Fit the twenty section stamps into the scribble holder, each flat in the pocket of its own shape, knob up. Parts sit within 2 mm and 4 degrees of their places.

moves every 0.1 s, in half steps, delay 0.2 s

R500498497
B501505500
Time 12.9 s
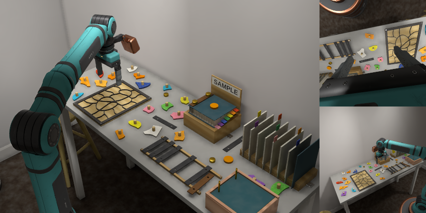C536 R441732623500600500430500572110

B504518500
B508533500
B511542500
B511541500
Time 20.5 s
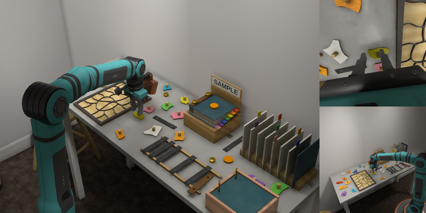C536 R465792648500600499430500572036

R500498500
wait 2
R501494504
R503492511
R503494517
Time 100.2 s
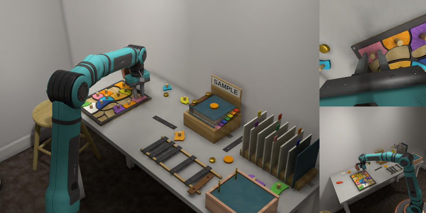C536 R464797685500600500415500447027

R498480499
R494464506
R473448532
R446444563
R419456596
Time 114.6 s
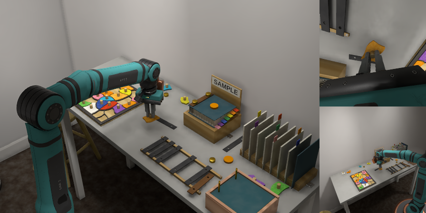C536 R475786633500600500413500550013

R407496549500598500500
R407496549500598500500
R406496549502598501500
R407494549502600501500
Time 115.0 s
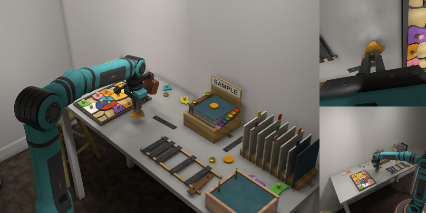C536 R460786641500600500452501588013

R406496549502600501500
R404500549500598500500
R405508550500592502500
R414526544500574502500
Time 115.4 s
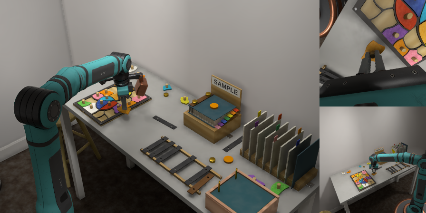C536 R446785649501600500498500600013

R431542537500550502500
R456546521501528502500
R478540510
R492524501
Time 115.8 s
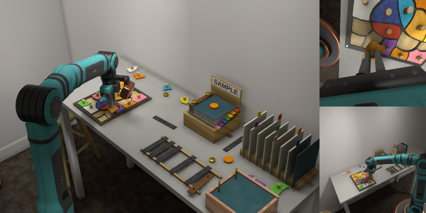C536 R433790656500600500536500593013

hold
hold
hold
hold
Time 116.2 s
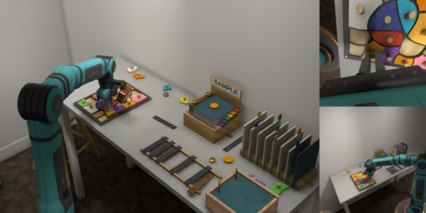C536 R432794657500600500539500592013

hold
hold
R501496497
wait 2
R502500495
R502504495
R502506495
R500508496
R501508497
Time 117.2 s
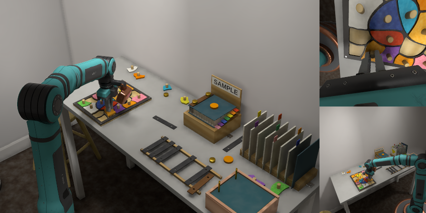C536 R432795656500600500539500592013

R501508497
hold
hold
hold
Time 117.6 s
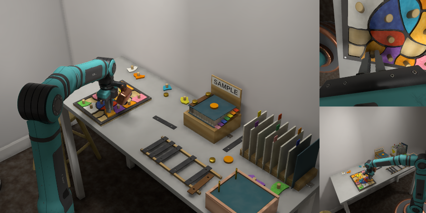C536 R432796656500600500539500592013

hold
R501498497501500497514
hold
hold
R498498496500500500500
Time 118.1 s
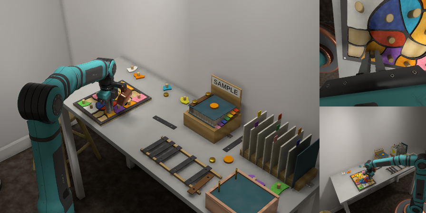C536 R432797656500600500539500592027

R499488498
R501472502
R510456524
R522444560500502500500
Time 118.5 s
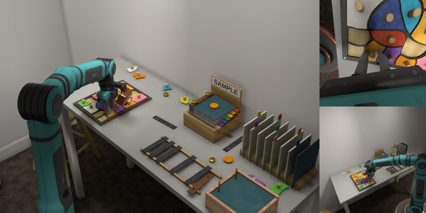C536 R432796656500600500539500592027

R536450600500506500500
R546466632500510500500
R553482649500512500509
R557492658500514500500
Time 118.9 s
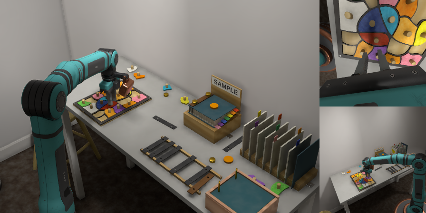C536 R437788670500600500542500591027

R557496661500514500500
R557498662502514499500
R556498661502514499500
R557498660502514499500
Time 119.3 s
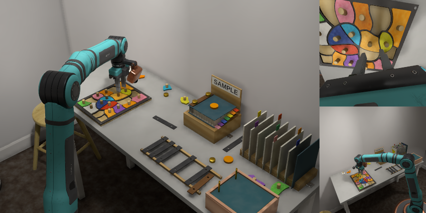C536 R446787696500600499549501587036

R557500659503514501500
R555500656503514501500
R550506641503512501500
R543512620
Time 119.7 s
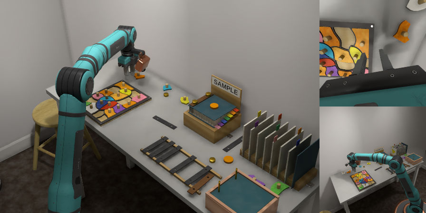C536 R455787721500600500555500583036

R532520585502506499500
R519524548
R508520521
hold
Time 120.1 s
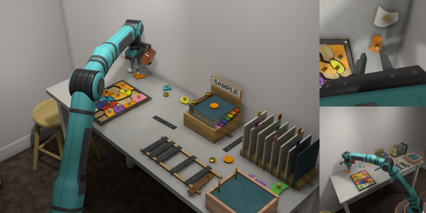C536 R461791738500600500559500581036

R500504500
hold
hold
hold
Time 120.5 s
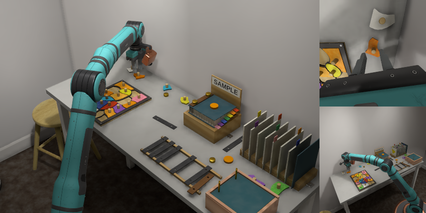C536 R461792739500600500559500581036

R500512497
R499524496
R499534496
R499532496
R500522497
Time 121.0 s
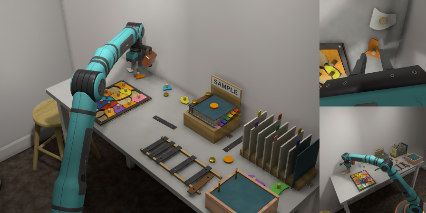C536 R461796739500600500559500581036

R500512497500500500464
hold
R499496498
hold
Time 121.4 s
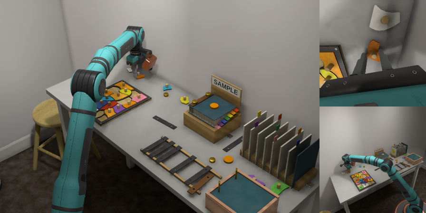C536 R461799739500600500559500581013

hold
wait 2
R499478496
R500460490
R500438466
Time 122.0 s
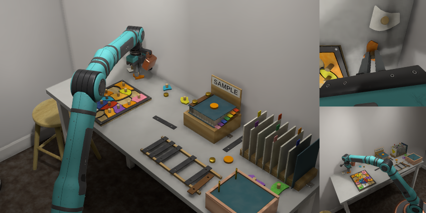C536 R461799739500600500559500581013

R497428438500496500500
R497438421500482500500
R495454417500462500500
R495476426498438501500
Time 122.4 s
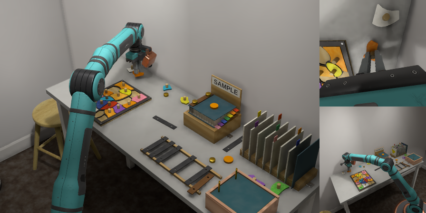C536 R460789731500600500557499582013

R495488435498418501500
R497492439500408500500
R496492442500404500500
R496494442500402500500
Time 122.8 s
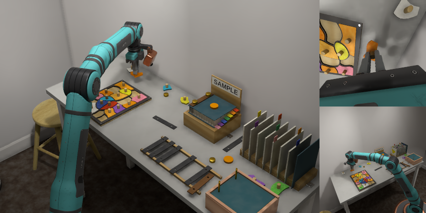C536 R460786722500600500527500596013

R496494442500402500500
R498496444500402500500
R498494442500402500500
R499496442500402500500
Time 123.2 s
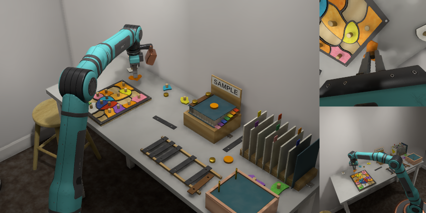C536 R459786713500600500473500596013

R498498443502402501500
R498504444502402501500
R497510445500404500500
R497524448500412500500
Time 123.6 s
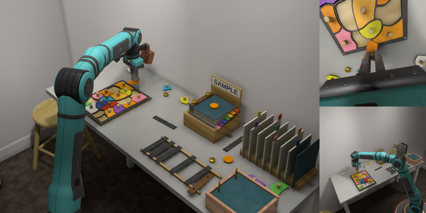C536 R459786704500600500427500568013

R496536455500426500500
R499540468500452500500
R498536482500474500500
R500522492
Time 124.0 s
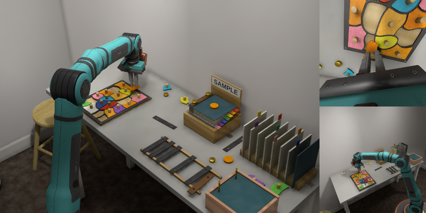C536 R459790696500600500404500527013

hold
hold
hold
hold
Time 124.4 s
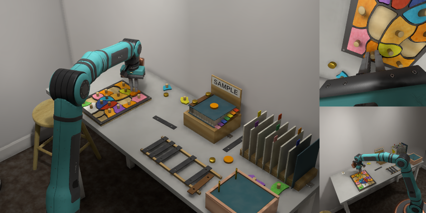C536 R459795695500600500402500520013

R499500496
R497504496
R497508496500502500500
R498508498
R500508498
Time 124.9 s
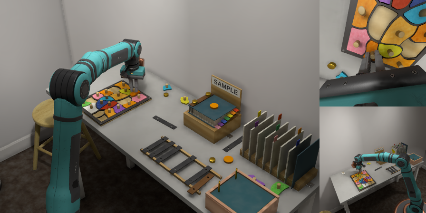C536 R458795695500600500402500521013

R500508498
hold
hold
hold
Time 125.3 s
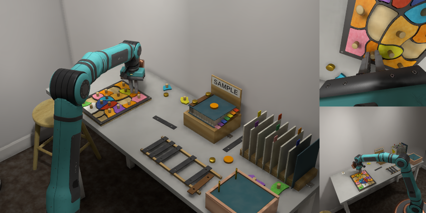C536 R458797695500600500402500521013

R500498498500500500514
hold
hold
hold
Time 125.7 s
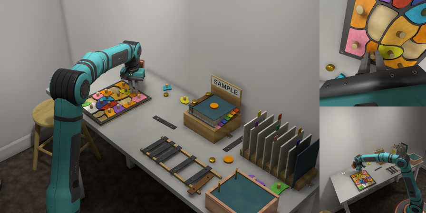C536 R458797695500600500402500521027

R499494496
R500484498
R499470504500498500500
R498452529500492500500
R495442560502482498500
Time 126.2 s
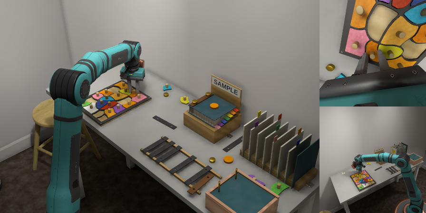C536 R458795696500600500402500521027

R490450600501464496500
R486468626501448492509
R486484643501436490500
R486492651501430490500
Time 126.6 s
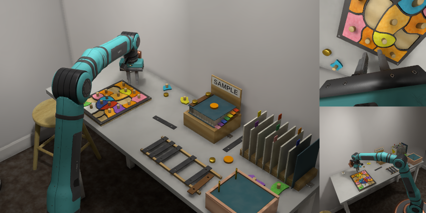C536 R457788711503600500400503501036

R484494651502428490500
R485496651503428490500
R485500647504432493500
R485502637505438493500
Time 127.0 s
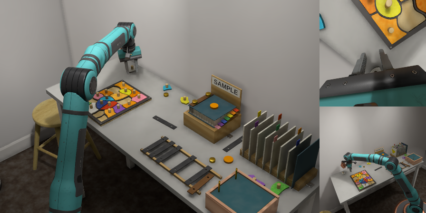C536 R454787733507600502406507467036

R487510613504452495500
R489516586505466496500
R496520553504480498500
R498520526
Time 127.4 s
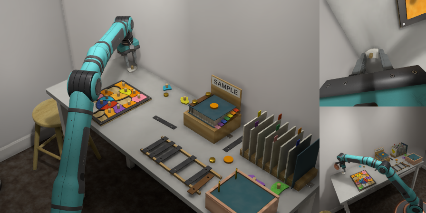C536 R452789753509599506420511441036

R498514509
hold
hold
hold
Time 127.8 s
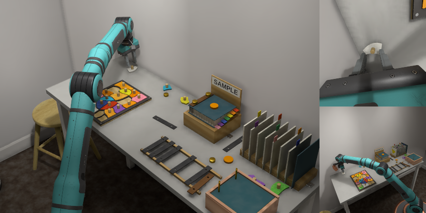C536 R452792757509599508423512437036

hold
R501510498
R500524500
R500532500
R498532499
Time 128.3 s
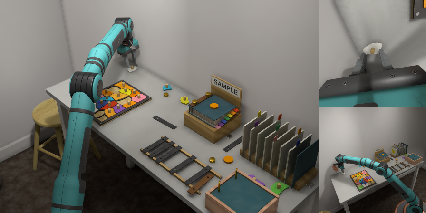C536 R452794757509599508423512437036

R498522499
hold
hold
R500498497
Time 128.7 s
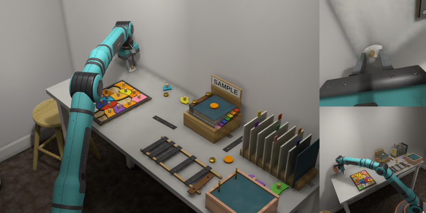C536 R452799757509599508423512437036

R500496497500500500465
hold
hold
hold
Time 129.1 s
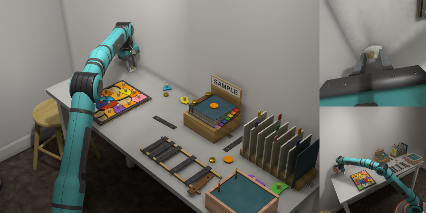C536 R452799757509599508423512437015

hold
hold
R500496497
R500492497
R500490497
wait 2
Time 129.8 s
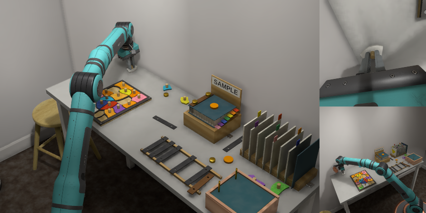C536 R452798757509599508423512437013

hold
hold
R498478496
R494460488500502500500
R477440461500512500500
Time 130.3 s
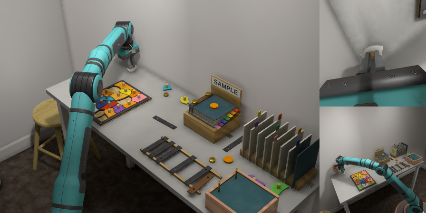C536 R452797757509599508423512437013

R458432428499524502500
R436442391498544503500
R419460367496562505500
R411480353496574507500
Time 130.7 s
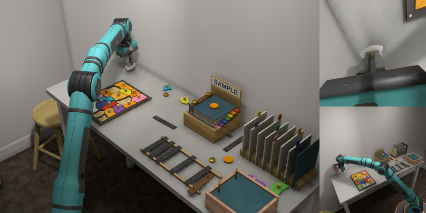C536 R448789751509599507418511444013

R407490348498580508500
R406492345499582508500
R407492345500582508500
R407492347499582508500
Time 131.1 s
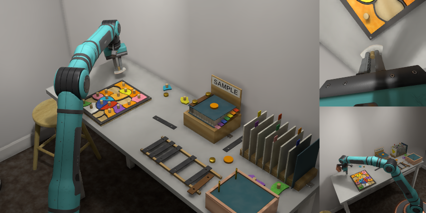C536 R434786728507600502402508480013

R406494349500582510500
R407498353501578508500
R412506361502572508500
R427524385502554506500
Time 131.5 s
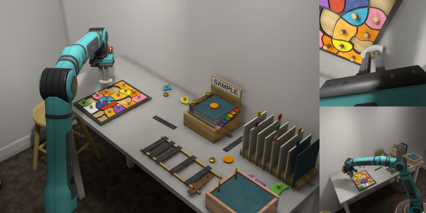C536 R419786704503600500403503525013

R449540413502536504500
R470546448
R485540474
R495524489
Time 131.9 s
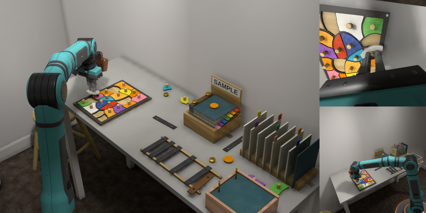C536 R407790686501600500415500552013

R500512496500502500500
hold
hold
hold
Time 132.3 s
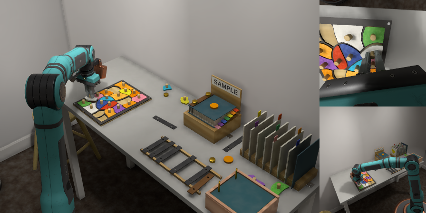C536 R406795684500600500416500554013

R499500498
R497504499
R497508499
R499508498
R501508497
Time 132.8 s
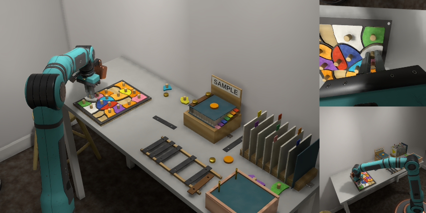C536 R406795684500600500416500555013

R499506496
hold
hold
hold
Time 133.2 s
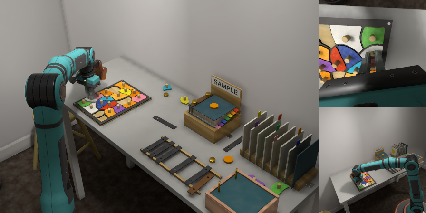C536 R406797684500600500416500555013

R501498497498500501514
hold
hold
R499498498
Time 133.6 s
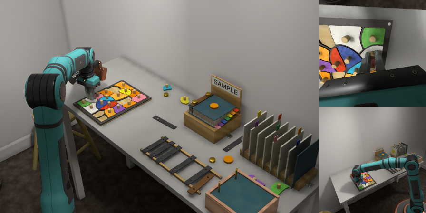C536 R406797684500600500416500555026

R501488497
R503474498
R525456498502506499500
R562442496503514501500
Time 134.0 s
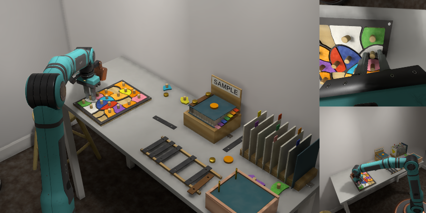C536 R406796684500600499416500555027

R601444493503532501500
R635460492502554503500
R656480490502574503510
R666492492504584504500
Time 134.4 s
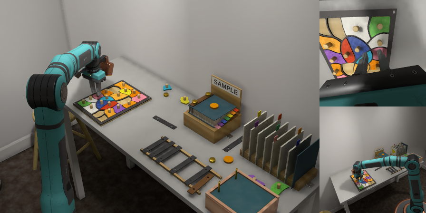C536 R419788684499600501425499566027

R671496491504590501500
R672498490504592501500
R671496490504592500500
R673496491506592500500
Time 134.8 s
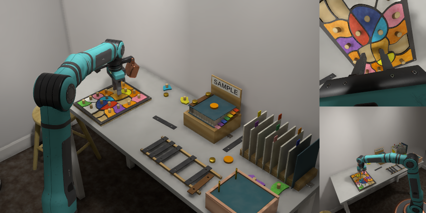C536 R446788683498600503464496593037

R673498490506592499500
R674498491506592497500
R674498491506592496500
R674498490505592495500
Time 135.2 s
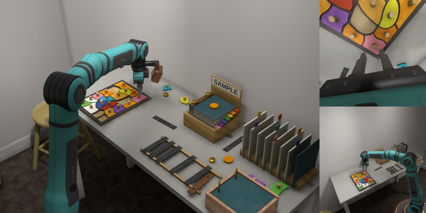C536 R477787682501600507521493598037

R672498491505590496500
R667498490505586496500
R652504490504572495500
R627512492502552496500
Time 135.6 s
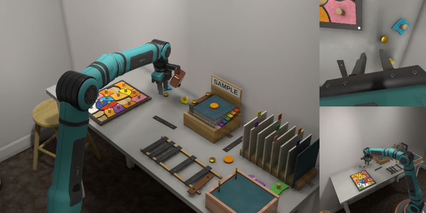C536 R504787680506599508564490576037

R592518493502530496500
R554524495
R524520497501506498500
hold
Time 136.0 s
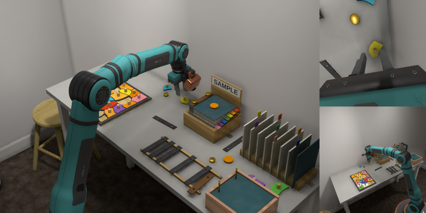C536 R519791680509599508577488563037

hold
hold
hold
hold
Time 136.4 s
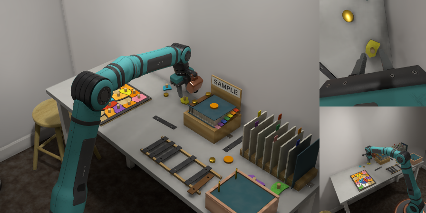C536 R519792680509599508577488563037

hold
R498498499
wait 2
R497512500
R497526500
R496534499
R497532497
R497522497
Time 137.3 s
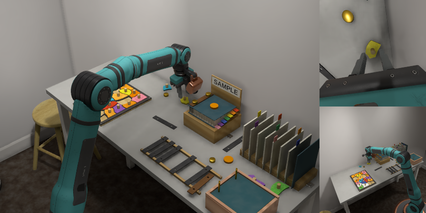C536 R519795680509599508577488563037

hold
hold
hold
R500498497500500500464
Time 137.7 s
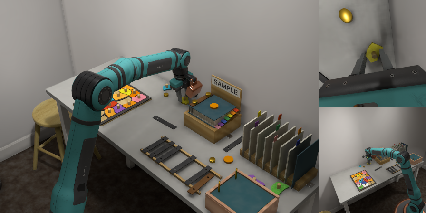C536 R519799680509599508577488563037

hold
hold
hold
hold
